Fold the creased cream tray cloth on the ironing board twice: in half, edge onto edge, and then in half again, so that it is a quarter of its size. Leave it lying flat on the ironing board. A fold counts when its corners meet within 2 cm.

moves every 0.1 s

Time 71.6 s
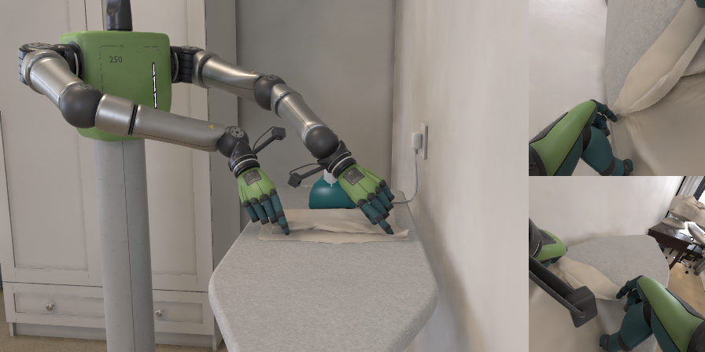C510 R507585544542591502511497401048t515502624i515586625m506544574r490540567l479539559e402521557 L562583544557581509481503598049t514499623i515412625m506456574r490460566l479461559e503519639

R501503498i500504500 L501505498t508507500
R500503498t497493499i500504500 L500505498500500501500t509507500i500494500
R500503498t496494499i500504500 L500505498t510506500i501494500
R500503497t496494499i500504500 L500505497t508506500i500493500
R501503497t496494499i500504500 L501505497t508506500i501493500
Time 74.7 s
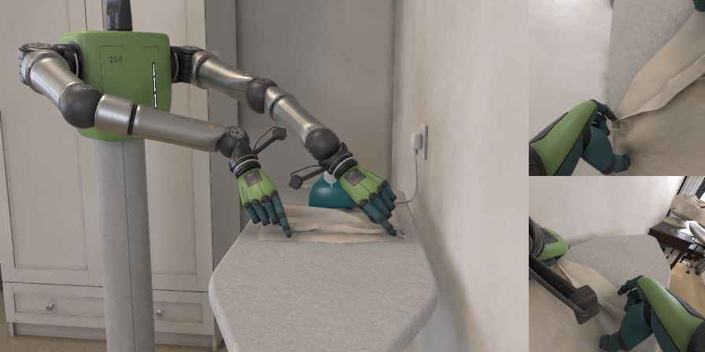C510 R508585542542591503511498401054t515501624i515595625m506544574r490540567l479539559e402521557 L562582539558581504481508598042t512492624i515413625m507456575r490460564l479461559e498520635

L502503498t506522498i500486500r500500502
Rt498504501 Lt507526495i500486499r500500502
R500502498 L501502499t507522494i500490499
R500499499t498504500 L501499500t507514495
R499495499 L500495499t506505498
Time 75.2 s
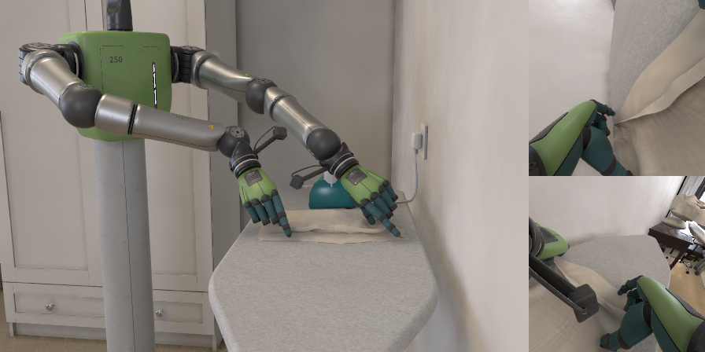C510 R507585541542591502511497401051t514503625i515595625m506544574r490540567l479539559e402521557 L563582539558582503481509598080t518521619i515396624m507456575r490460566l479461559e497521635

R499491499t499501500i500499500 L501490499t505496502i500503501
R500487501t501500500i500496501r500500499 L500486501t498490505i500502501
R500485503t502497499i500499500 L500484504t496488505i500501500
R500484506t502498500i500499500 L499484507t495489503i500501500
R499485509t501503500i500495500m500500499r500500499 L498484509t497488503i500504501m500500499r500500499
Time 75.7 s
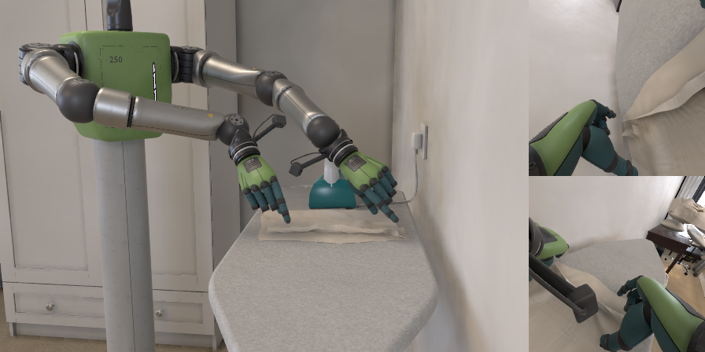C510 R507577543542591501511496401051t515502625i515592625m506544574r490540566l479539559e401518556 L562574541558582503481510598063t516507624i515402626m507456575r490460566l479461559e504516640

R499487511t500503500i500498500m500500501r500500501 L499486511t498496500i500499499m499500500r499500500
R499490512t500500499m500500501r500500501e501492499 L498490511500500500500t500498500i500499499
R499494508t500505500i500495500m500500499r500500499 L498493508t500500499r500500501
Rt500501500i500498500m501500500r500500499
R500500501t500505500i500497500m500500499 L500500500500500500500i500497498m501500500
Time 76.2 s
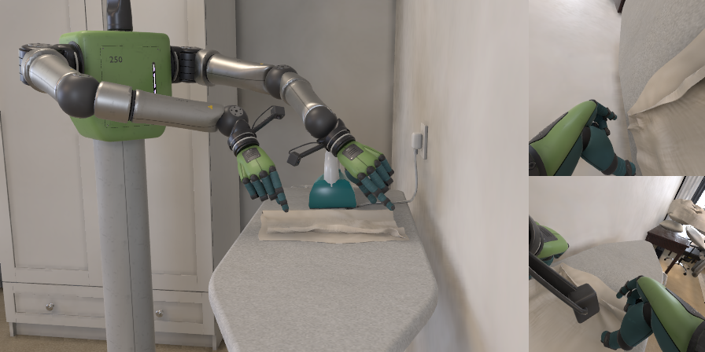C510 R507574547542591501511496401044t515507624i515587626m506544574r490540565l479539559e401515555 L562570545558581503481510598057t515503624i515406627m506456574r490460566l479461559e511512647

R500500500t500499500i500501500m500500501r500500501 Li500496498
Rt500499500 Lt500497501i500494499
R500501501500502499500t500502500i500498500 Lt500500501
R500502503500504498500t500508500i500493500m500500498r500500498l500500499 Lt500501500i500498498
R500503505500506498500t500504500i500496500m499500500r500501500l500500501 Li500500499
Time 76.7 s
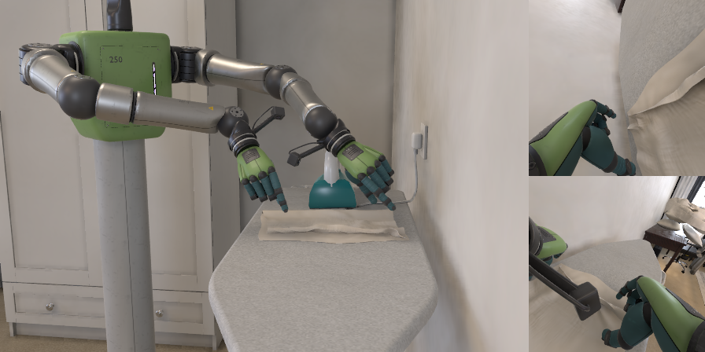C510 R507574548544590500507496400037t515512624i515583626m506544573r490540565l479539559e401516556 L562571545558581503481510598059t515503625i515403626m507456574r490460566l479461559e511512647

R500504507500508497500t500499500i500500499m500500501l500500501 Lt500494501i500503501m500500499r500500499l500499499
R500506507499510496500t500504500i500496500m500500501r499500500l500501500 Lt500500499i499500500m499500500r499500500l500499500
R500507508499510496500t500501500i500497500r500499500l501500500 Lt500501500
R501509507499508497500t500504500i500495500l500499500 Li500499499
R501511505499506498500t500504500i500495500l500499500
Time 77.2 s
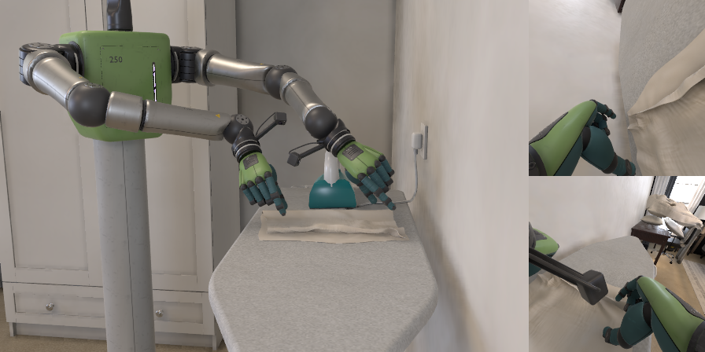C510 R507578551548587491490495401032t515514624i515578625m506544574r490540566l479539560e405521559 L562571545558581503481510598059t515503625i515403625m506456574r489460566l478461559e511512647

R500513504500504498500 Lr501500500
R500513501500502499500t500499500i500499500e503505504
R500513500t500504499i500495499m500500499r500501499
R500511500t500502500i500499500m500500501r500501500
R500507500t500504500i500496500m500500499l500501500
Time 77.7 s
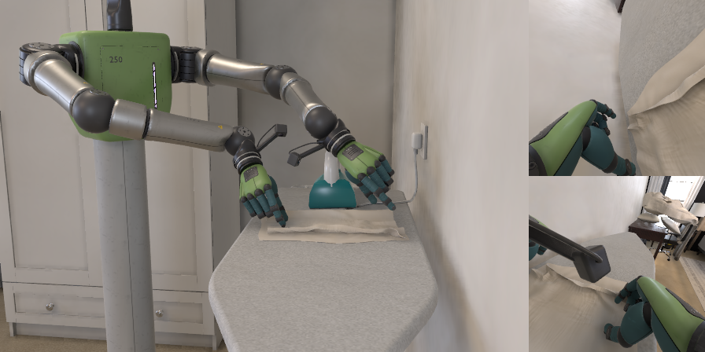C510 R507584552549586490488495401025t515518624i515573625m506543574r490540565l479539559e407524562 L562571545558581503481510598059t515503625i515403625m506456574r490460566l479460559e511512647

R500502500t500500501i500502500m500500501
hold
R500500500t500499500i500502500
hold
R500501499
R500501499
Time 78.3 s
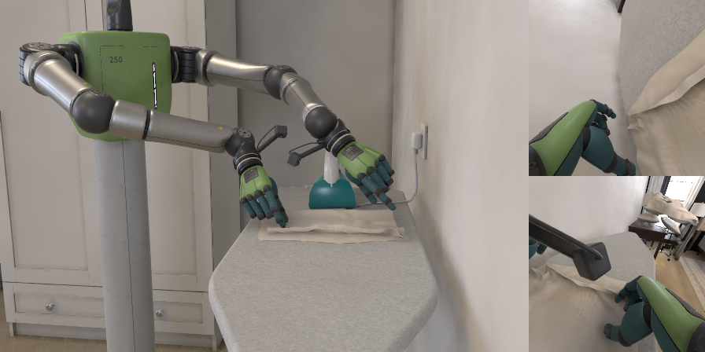C510 R507585552549586490488495401026t515518625i515575625m506543575r490541566l478539559e407525562 L562571545558581503481510598059t515503625i515403625m506456574r490460566l479460559e511512647

R501502499
Ri500501500
R501502500t500497500i500503500
Rt500496500
hold
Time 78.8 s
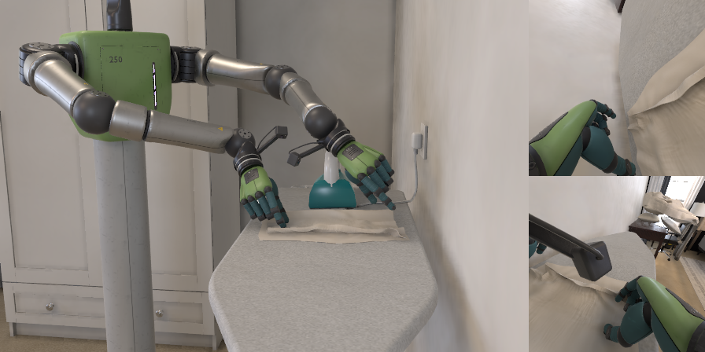C510 R507585551549586490488495401028t516518624i515577625m506543575r490541566l478539559e407525562 L562571545558581503481510598059t515503625i515403625m506456574r490460566l479460559e511512647

hold
R501502499t499493500i500503500
R500502498t499495500i500500501
R500502498498500500500t499490500i500505500
R500501498496500501500t498494500i499500500
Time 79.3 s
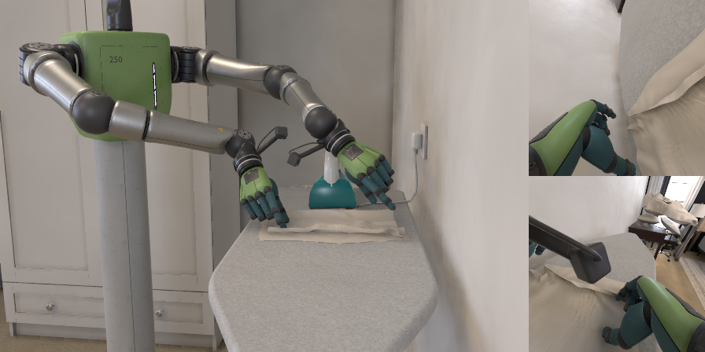C510 R507585550549586488488493401035t516512624i515581626m506543575r490541566l478539559e407525562 L562571545558581503481510598059t515503625i515403625m506456574r490460566l479460559e511512647

R500501497495500501500t498490500i500505500
R501502497495500501500t498494500i500501500
R500502497496501501500t498489499i500506500
R500502497497501501500t498492499i500502500
R500503497t498489499i500506500
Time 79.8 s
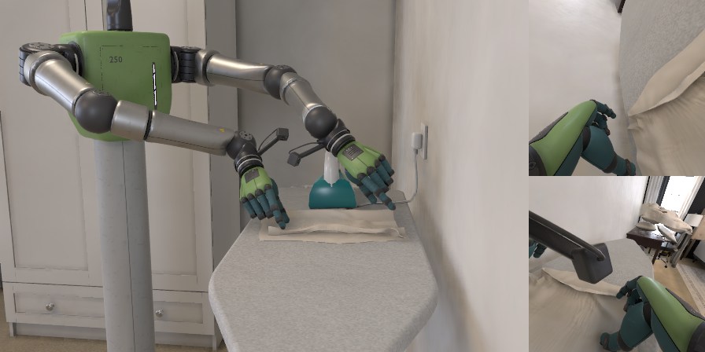C510 R507584548548586483487487402047t515503624i515586626m506543575r490541566l478539559e408525563 L562571545558581503481510598059t515503625i515403625m506456574r490460566l479460559e511512647

R500503497500500500500i500503500
R500503497501500500500t498488499i500507500
R499503496502500500500t497491499i500504500
R499503496503500500500t497489499i500507500
R499503496504500500500t497493499i501504500
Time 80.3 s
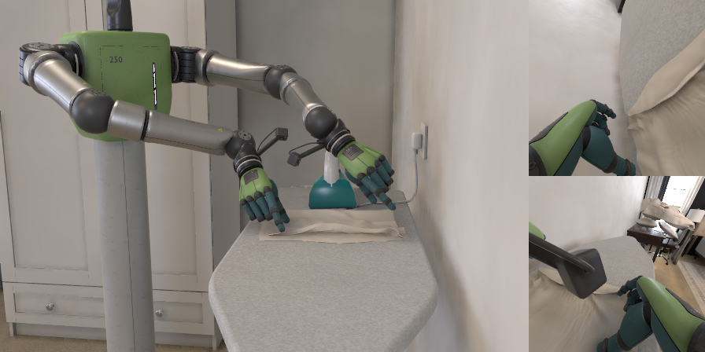C510 R507585546549586486487492401064t515490624i515595626m506543575r490541566l478539559e406525562 L562571545558581503481510598059t515503625i515403625m506456574r490460566l479460559e511512647

R499503496504500500500t497492498i500507500
R499503496504500499500t497496499i500503500
R500503496503500499500t498494497i500505499
R500502496502500500500t498498499i500501500
R500501496t499496498i500505498
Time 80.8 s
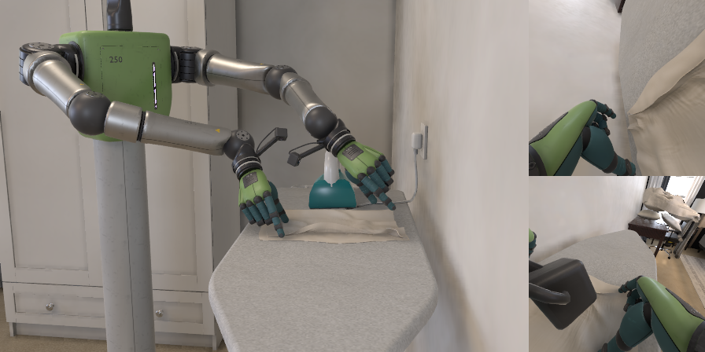C510 R507586544549587492487498401075t514483621i515602625m506543575r490541566l478539559e405525561 L562571545558581503481510598059t515503625i515403625m506456574r490460566l479460559e511512647

R500501496t499499499
R500501496
R500501496t500504501
R500501496t500506502
R500501498t500508503
